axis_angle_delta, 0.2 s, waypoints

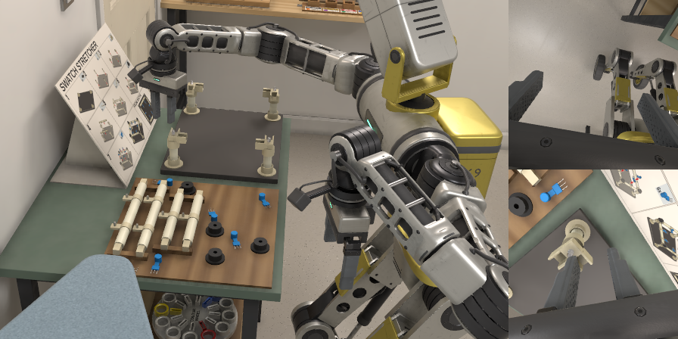R 528 -358 147, 0 0 -100, 81 -58 0, 33. L 239 295 223, 0 0 -100, 0 -100 0, 110. Base. Camera 508 1121 920, -12 -84 -53, -99 11 5

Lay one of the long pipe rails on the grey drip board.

right position: 1.7 6.1 -0.3; rotation: 0.06 0.03 1.00 7.0
left position: 0.0 0.0 0.0
